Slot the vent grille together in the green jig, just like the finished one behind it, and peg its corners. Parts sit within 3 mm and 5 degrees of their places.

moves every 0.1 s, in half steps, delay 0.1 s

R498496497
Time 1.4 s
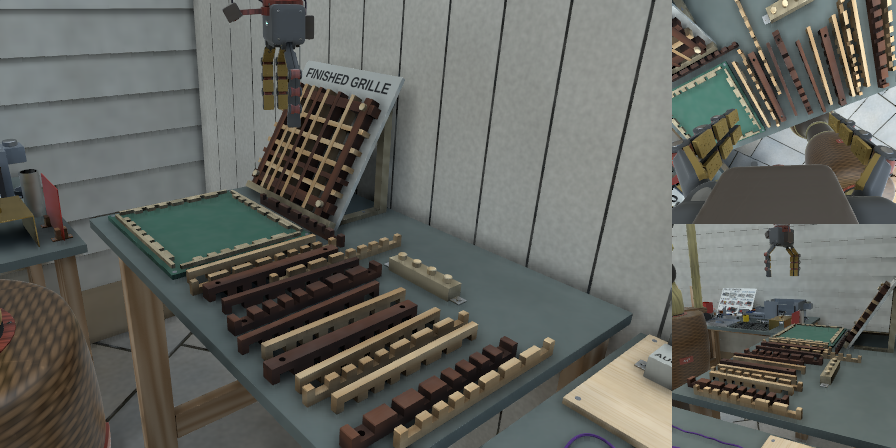C522 R478548482501600500531499405132e414442407

B502505500
B507517500
B512532500
B515541500
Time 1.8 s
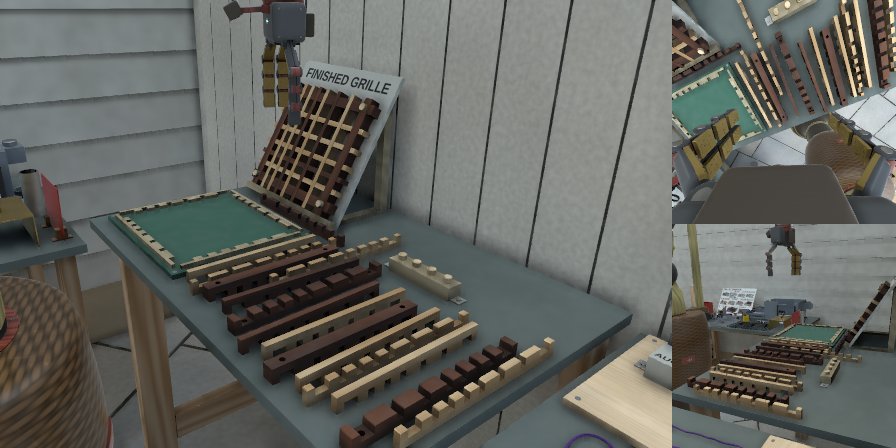C522 R479547488501600500531500405132e415442415

B515541500
B512531500
B507516500
hold
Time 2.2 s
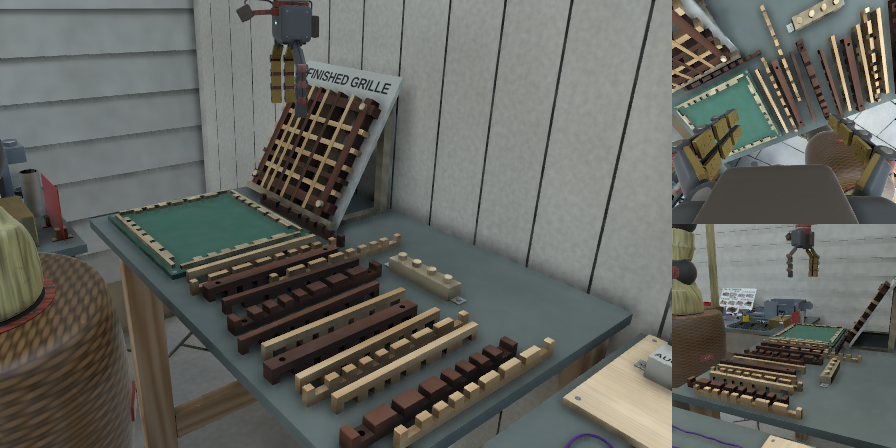C522 R479549506501600498531498405132e415442428

hold
hold
hold
hold
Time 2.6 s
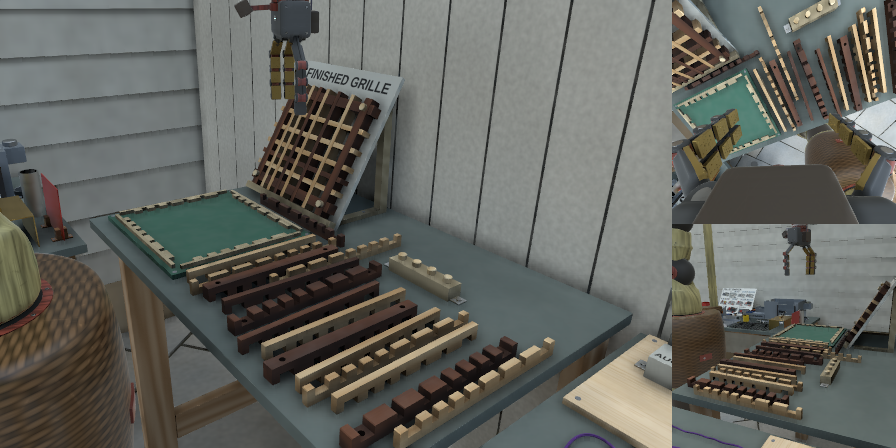C522 R479548503501600500531500405132e416442428

hold
hold
hold
hold
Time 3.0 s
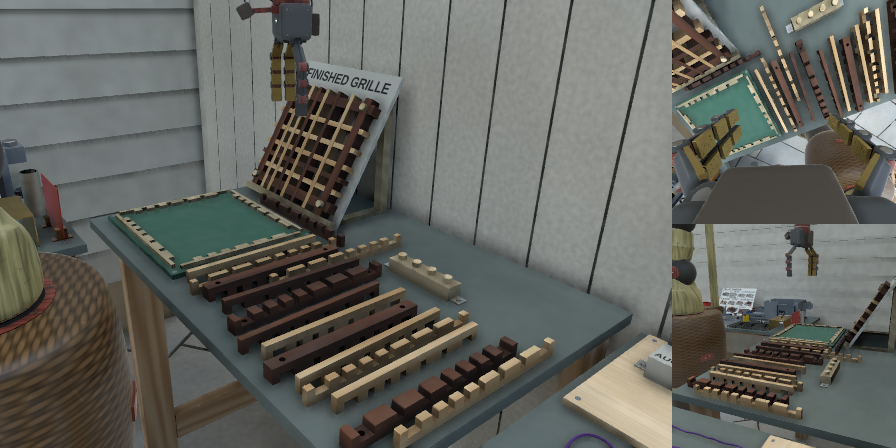C522 R479548503501600499531499405132e416442428

R501512492500498500460
R506532484500496500460
R511560467500492500460
R514578455500486500500
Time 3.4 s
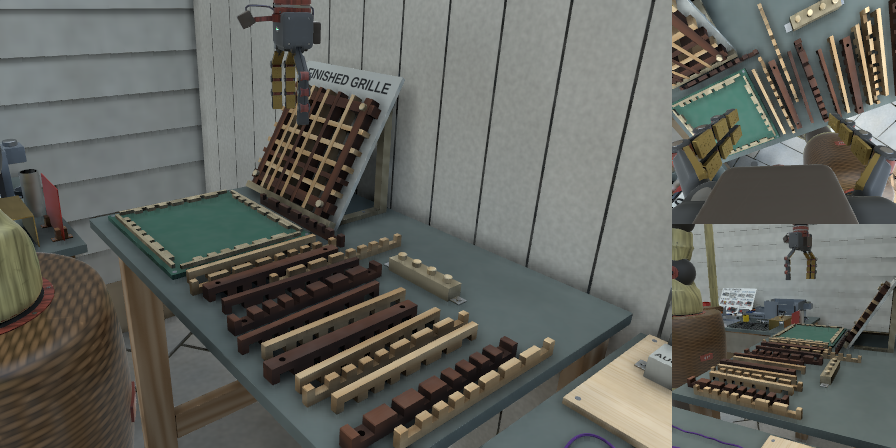C522 R481555500500600499534499406130e417443429

R515590449500482500460
R515594449502480499460
R515596449502480499460
R517596451500480497460
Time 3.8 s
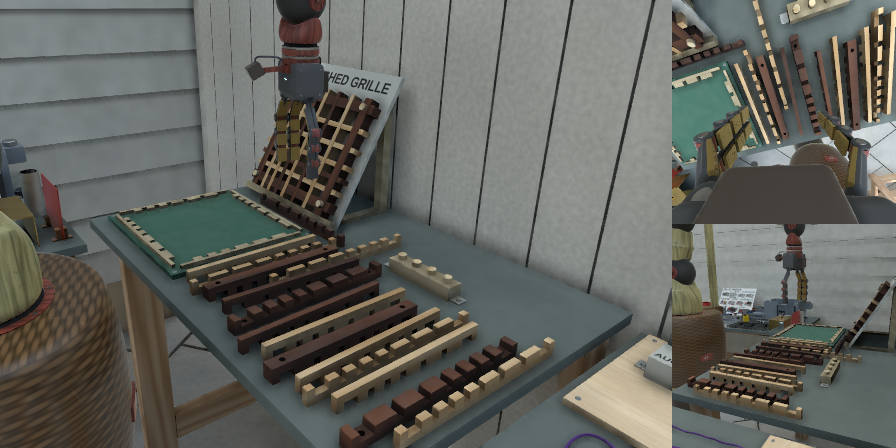C522 R485579489500600500549500413093e423447430

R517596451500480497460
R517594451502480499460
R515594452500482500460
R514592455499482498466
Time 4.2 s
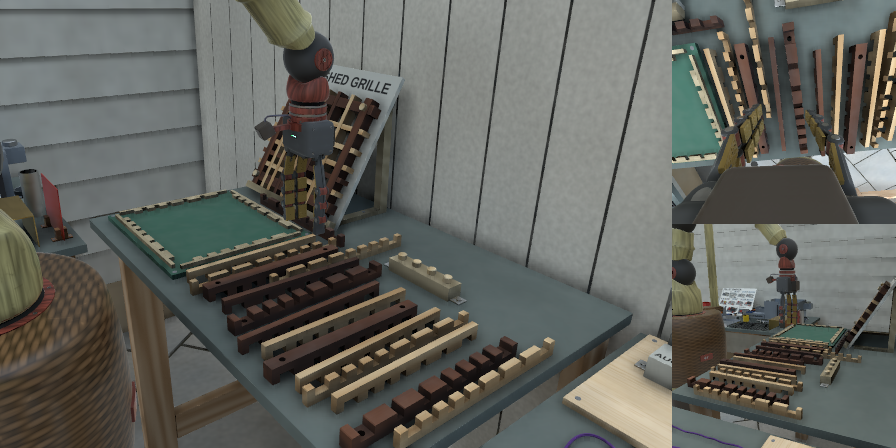C522 R489598480500600500560500420061e432454433

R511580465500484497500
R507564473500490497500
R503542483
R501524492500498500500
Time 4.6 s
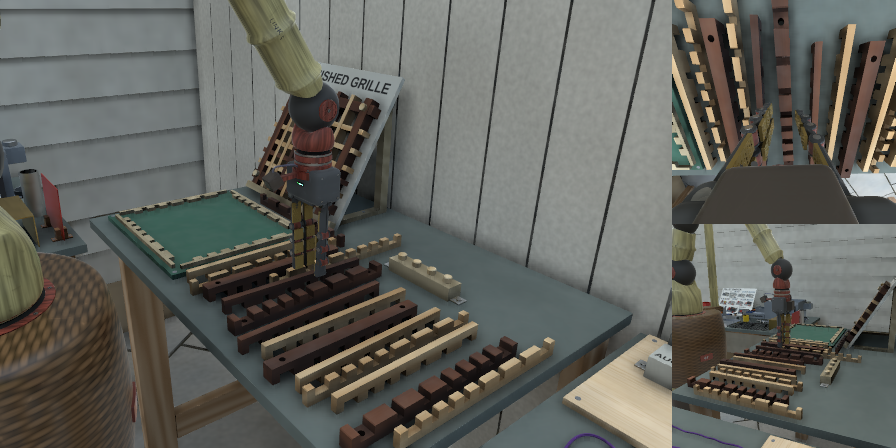C522 R491613475500600500566500425036e439461435

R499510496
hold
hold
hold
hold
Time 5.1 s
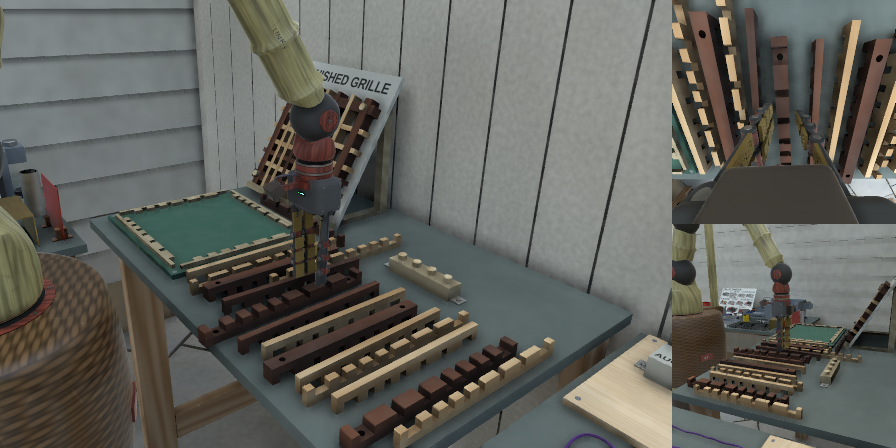C522 R491614474500600500566500425036e440462436

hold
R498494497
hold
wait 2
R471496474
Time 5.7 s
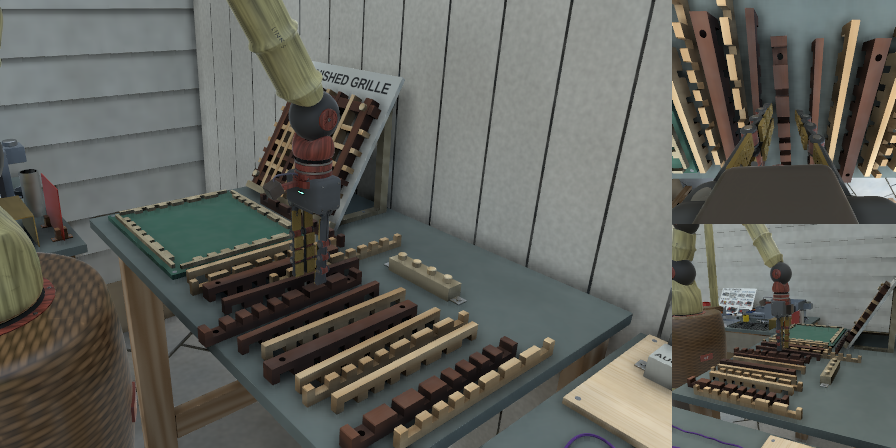C522 R491614474500600500566500425036e440461436

R446496453500500497500
R443496452
R462496468
R484498484
